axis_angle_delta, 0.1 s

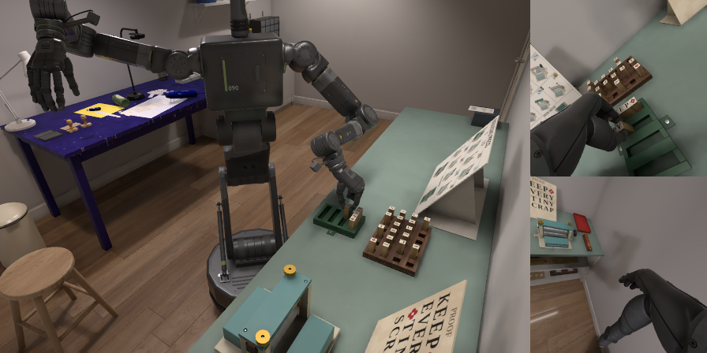R 394 -463 480, 0 0 -100, 100 0 0, 96, tips 15 -12 123, 21 106 124, 4 106 125, -13 107 122, -28 104 102. L 420 291 65, -1 -1 -100, -67 -74 1, 4, tips 15 -34 124, 16 -59 125, 7 -45 63, -10 -43 56, -22 -42 51. Base. Camera 1251 -73 722, -85 10 -52, 13 99 -3

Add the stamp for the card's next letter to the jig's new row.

right position: 0.0 0.0 0.0
left position: -0.1 0.0 -0.5; rotation: 0.53 -0.85 0.02 1.1; gripper: 0.0; thumb: 0.1 -1.2 -0.4; index: 0.2 1.1 -0.5; middle: 0.0 0.0 0.0; ring: 0.0 0.0 0.1; little: 0.0 0.0 0.0
base: 0.0 0.0 0.0
